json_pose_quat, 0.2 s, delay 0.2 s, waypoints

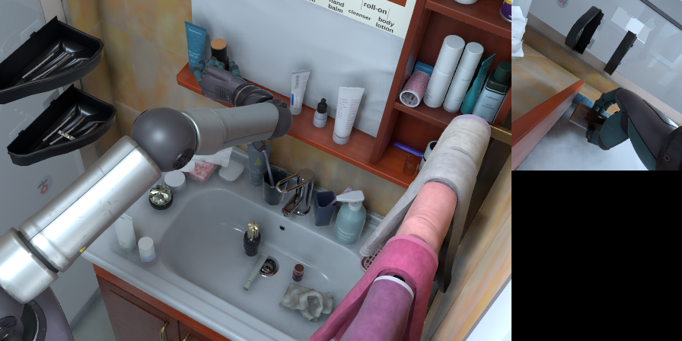R 697 359 485, 56 81 -17, -82 56 -7, 36, tips 15 21 124, 24 72 125, 6 72 125, -10 42 56, -22 41 51. Camera 113 -543 1542, 37 47 -80, 82 -57 4
{"arm": {"position": [0.697, 0.359, 0.485], "rotation": [0.581, -0.376, 0.666, 0.278], "gripper": 0.036, "thumb": [0.015, 0.021, 0.124], "index": [0.024, 0.072, 0.125], "middle": [0.006, 0.072, 0.125], "ring": [-0.010, 0.042, 0.056], "little": [-0.022, 0.041, 0.051]}}

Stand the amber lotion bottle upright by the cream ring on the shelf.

{"arm": {"position": [0.707, 0.378, 0.474], "rotation": [0.571, -0.360, 0.675, 0.298], "gripper": 0.022, "thumb": [0.017, 0.043, 0.118], "index": [0.023, 0.061, 0.122], "middle": [0.005, 0.060, 0.121], "ring": [-0.010, 0.043, 0.056], "little": [-0.021, 0.041, 0.052]}}
